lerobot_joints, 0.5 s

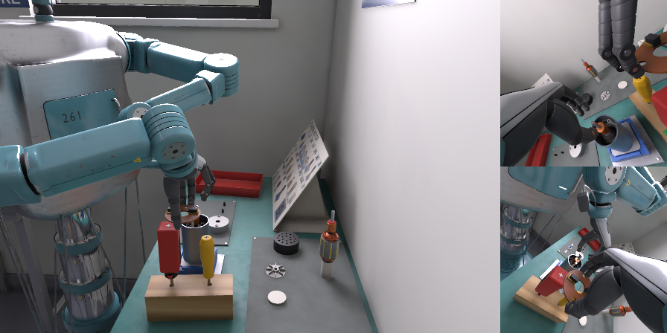R joints 66 27 -62 83 98 -85 -63, 442 -76 267, -1 1 -100, -39 92 1, 65, tips 15 8 125, 23 87 126, 7 87 125. L joints 86 10 -107 116 54 -110 146, 371 59 224, 3 3 -100, -78 -62 -4, 35, tips 15 -22 124, 24 -72 125, 6 -72 125. Torso joints 435. Base. Camera 832 -574 619, -40 83 -38, 90 44 1
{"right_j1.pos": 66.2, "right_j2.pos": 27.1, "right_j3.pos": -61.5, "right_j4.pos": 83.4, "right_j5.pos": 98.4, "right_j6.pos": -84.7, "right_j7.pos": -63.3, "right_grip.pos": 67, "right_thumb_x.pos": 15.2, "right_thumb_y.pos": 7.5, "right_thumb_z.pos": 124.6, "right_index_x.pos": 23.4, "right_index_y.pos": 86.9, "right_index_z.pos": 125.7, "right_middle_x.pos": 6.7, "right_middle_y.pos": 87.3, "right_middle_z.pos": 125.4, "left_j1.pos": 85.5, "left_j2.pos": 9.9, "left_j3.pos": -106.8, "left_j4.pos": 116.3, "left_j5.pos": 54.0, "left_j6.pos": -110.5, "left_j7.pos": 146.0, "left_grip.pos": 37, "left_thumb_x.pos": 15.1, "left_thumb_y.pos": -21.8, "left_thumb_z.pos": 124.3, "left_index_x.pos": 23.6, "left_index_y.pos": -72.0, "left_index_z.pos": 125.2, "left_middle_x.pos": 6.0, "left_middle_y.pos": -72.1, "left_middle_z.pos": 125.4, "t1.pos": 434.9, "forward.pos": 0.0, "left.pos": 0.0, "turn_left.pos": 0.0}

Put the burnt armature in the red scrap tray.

{"right_j1.pos": 66.2, "right_j2.pos": 27.1, "right_j3.pos": -61.5, "right_j4.pos": 83.5, "right_j5.pos": 98.4, "right_j6.pos": -84.7, "right_j7.pos": -63.3, "right_grip.pos": 52, "right_thumb_x.pos": 15.9, "right_thumb_y.pos": 18.9, "right_thumb_z.pos": 124.5, "right_index_x.pos": 22.6, "right_index_y.pos": 80.9, "right_index_z.pos": 125.7, "right_middle_x.pos": 6.7, "right_middle_y.pos": 82.3, "right_middle_z.pos": 125.0, "left_j1.pos": 80.4, "left_j2.pos": 9.2, "left_j3.pos": -111.6, "left_j4.pos": 112.3, "left_j5.pos": 47.7, "left_j6.pos": -106.7, "left_j7.pos": 146.4, "left_grip.pos": 37, "left_thumb_x.pos": 15.2, "left_thumb_y.pos": -21.5, "left_thumb_z.pos": 124.3, "left_index_x.pos": 24.1, "left_index_y.pos": -72.2, "left_index_z.pos": 125.4, "left_middle_x.pos": 6.0, "left_middle_y.pos": -72.3, "left_middle_z.pos": 125.5, "t1.pos": 434.9, "forward.pos": 0.0, "left.pos": -0.1, "turn_left.pos": 0.0}
